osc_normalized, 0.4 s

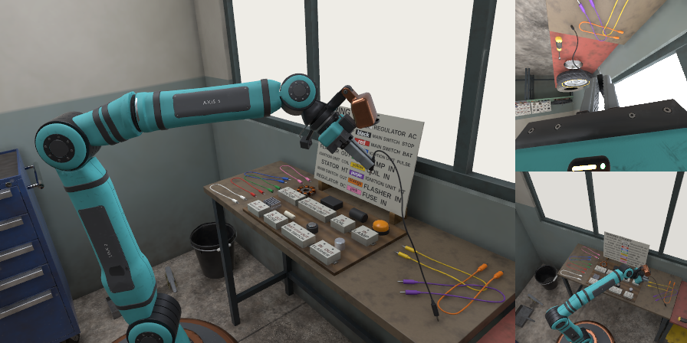R 260 -580 326, 0 -72 -69, 100 1 -1, 10. Base. Camera -547 -692 658, 83 40 -39, 40 -91 -10

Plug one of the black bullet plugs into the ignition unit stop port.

[0.451, 0.293, -0.278, -0.144, -0.006, 0.051, 1.00, 0.000, 0.000, 0.000]
